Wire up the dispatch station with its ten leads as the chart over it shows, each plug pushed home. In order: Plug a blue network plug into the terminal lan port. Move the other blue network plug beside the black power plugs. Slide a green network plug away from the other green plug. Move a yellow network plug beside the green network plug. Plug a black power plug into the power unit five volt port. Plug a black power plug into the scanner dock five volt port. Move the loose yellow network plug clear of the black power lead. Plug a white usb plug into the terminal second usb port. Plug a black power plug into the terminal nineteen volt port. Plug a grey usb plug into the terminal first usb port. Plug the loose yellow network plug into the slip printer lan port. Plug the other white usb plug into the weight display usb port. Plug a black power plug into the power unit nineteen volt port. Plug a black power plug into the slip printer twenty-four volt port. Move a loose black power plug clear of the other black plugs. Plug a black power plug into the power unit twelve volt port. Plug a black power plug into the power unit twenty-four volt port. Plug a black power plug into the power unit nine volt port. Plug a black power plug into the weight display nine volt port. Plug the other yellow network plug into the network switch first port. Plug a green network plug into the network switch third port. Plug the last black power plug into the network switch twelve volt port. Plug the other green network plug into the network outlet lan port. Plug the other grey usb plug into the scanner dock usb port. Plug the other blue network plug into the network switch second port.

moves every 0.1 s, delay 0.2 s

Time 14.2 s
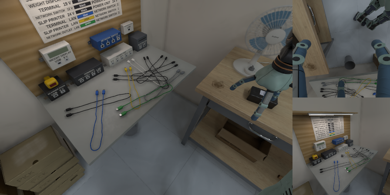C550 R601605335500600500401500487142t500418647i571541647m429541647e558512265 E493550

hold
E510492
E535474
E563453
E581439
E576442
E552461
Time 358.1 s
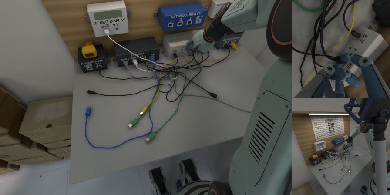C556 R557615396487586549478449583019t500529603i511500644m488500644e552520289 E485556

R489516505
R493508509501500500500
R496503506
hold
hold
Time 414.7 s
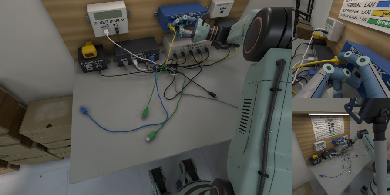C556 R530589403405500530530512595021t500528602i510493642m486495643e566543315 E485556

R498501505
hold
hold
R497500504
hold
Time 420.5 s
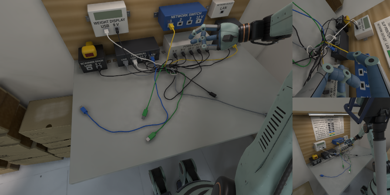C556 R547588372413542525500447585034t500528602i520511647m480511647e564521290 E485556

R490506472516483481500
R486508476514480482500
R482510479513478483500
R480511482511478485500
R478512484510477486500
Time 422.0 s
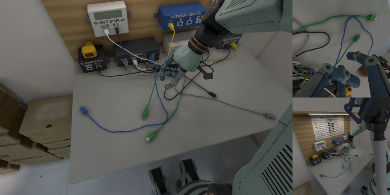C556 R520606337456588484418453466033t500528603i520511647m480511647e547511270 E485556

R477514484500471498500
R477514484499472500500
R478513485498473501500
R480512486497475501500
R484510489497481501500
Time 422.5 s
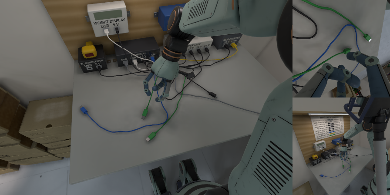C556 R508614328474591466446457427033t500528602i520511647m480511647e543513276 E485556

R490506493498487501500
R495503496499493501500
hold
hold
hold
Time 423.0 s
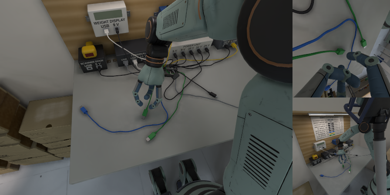C556 R501618322486589456472454416033t500528602i520511647m480511647e538516281 E485556

R500502499504502498500
R500504498510503496500
R499505496515504494500
R500506496518504493500
R500508496517504493500
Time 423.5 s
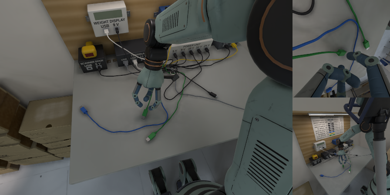C556 R501619322488593465468463413033t500528603i520511647m480511647e539515278 E485556

R499510496515504494500
R499513497510503497500
R499514498504501499500
R500510499
R500504500
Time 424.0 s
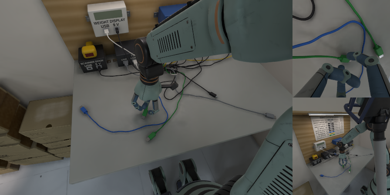C556 R501625321495599490460489409033t500528602i520511647m480511647e542511268 E485556

hold
hold
Ri486492497m514492498
Ri484491495m517491494
Ri484491494m517490493
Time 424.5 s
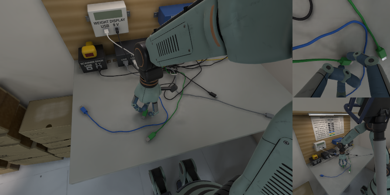C556 R500627320496599490460489409033t500528602i519511646m480511647e541511269 E485556

Ri481492490m520490488
Ri480494490m521493488
Ri481497491
Rm521498489
hold
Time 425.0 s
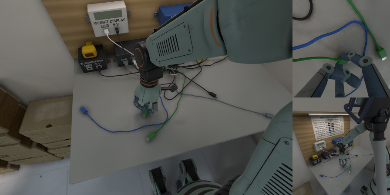C556 R500627320496599490460489409020t500528603i513501645m487501645e541511269 E485556

Rt500500499
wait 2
R501488501500501500500
R503476503501503500500
R510469510503512500500
R517468519504521499500
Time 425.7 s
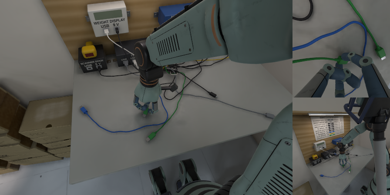C556 R501625320496599490460489409020t500528602i513501645m487501645e542511268 E485556

R521469524504527499500
R522472525505528500500
R524474525505528500500
R526477525505528501500
R528480526505529502500
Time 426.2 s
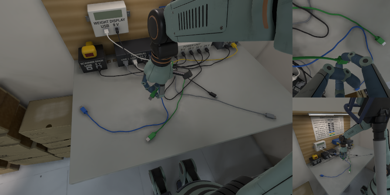C556 R509608331493600499428495431020t500528602i513501645m487501645e547508260 E485556

R530482526505529502500
R530484527505528503500
R530485527505528504500
R531485527505528505500
R532485527505528505500
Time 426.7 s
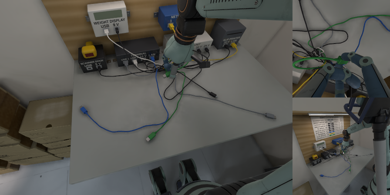C556 R525597345492599512403495477020t500528602i513501645m487501645e548508257 E485556

R532485527505528506500
R532485527505528507500
R531485527504527508500
R530485528504527509500
R526487531504528509500
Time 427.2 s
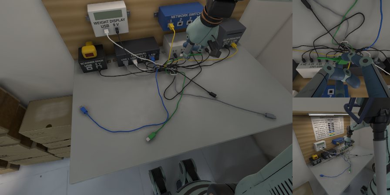C556 R542589360490596525406483529020t500528602i513501645m487502645e547508260 E485556

R522488535505528510500
R516490541505528511500
R511492543504528512500
R508493544504527513500
R507493540504524512500
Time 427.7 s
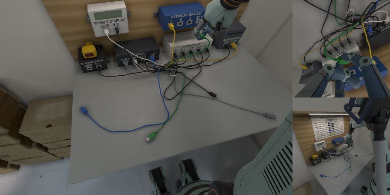C556 R555582379488592538437464569020t500528602i513501645m487502645e549511270 E485556

R506495531503519510500
R504496521503513507500
R502498511502506503500
R500499503501502501500
hold
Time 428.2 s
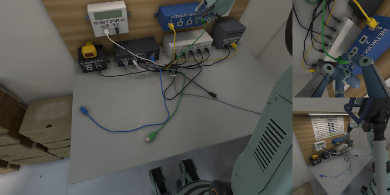C556 R559578398487587547478451584020t500528602i513501645m487501645e552516283 E485556

hold
hold
hold
hold
R496507501500499500500
R491514501500498501500
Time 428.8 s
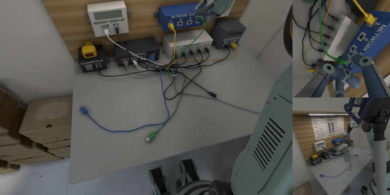C556 R559578399487587548480450584020t500528602i513501645m487501645e552516283 E485556

R488518502500498501500
R487518503500498501500
R489512507
R493506509
R497503506
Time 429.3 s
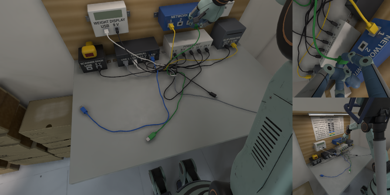C556 R553586400485587548478450584020t500528602i513501645m487501645e551517285 E485556

hold
hold
R500499500502500501500
R499499500503500502500
R499499501
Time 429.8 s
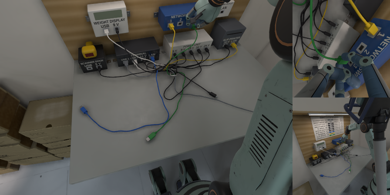C556 R552587403485586548478450583020t500528602i513501645m487501645e551518287 E485556

hold
R499500502
R499500503
R499500503
R499500503
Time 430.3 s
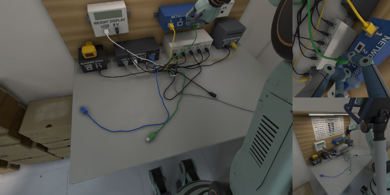C556 R552586403483585550478447582020t500528602i513501645m487501645e551518287 E485556

R499500503
R499500503
R499500504
R499500504
R499501504
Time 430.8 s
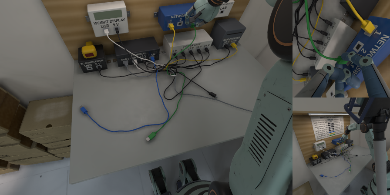C556 R551586405483585550479447582020t500528602i513501645m487501645e551519288 E485556

R499501504
hold
hold
hold
R500500503
R500500504
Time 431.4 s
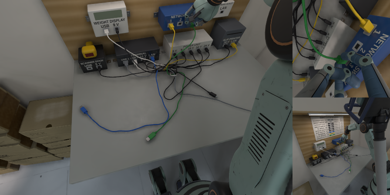C556 R551586406483585550478447582020t500528602i514499645m488499644e551520289 E485556

R500502505
R499503505
R499502506
R499499506
R499501505
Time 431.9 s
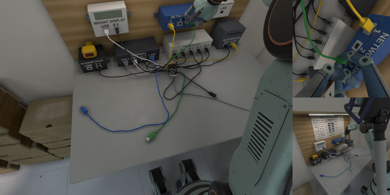C556 R551587407483585550478448582020t500528602i514499644m488498644e551520290 E485556

R499504504
hold
R500501504
hold
hold
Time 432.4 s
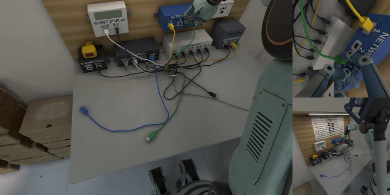C556 R551587408483585550478447582021t500528602i514497644m488496643e551521291 E485556

hold
R499500504
hold
R499502505
R499504505
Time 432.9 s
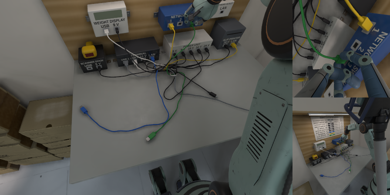C556 R551586408483585550478448582021t500528602i514497644m488496643e551521291 E485556

R499502505
R499500505
R499502505
R499504505
R499502506
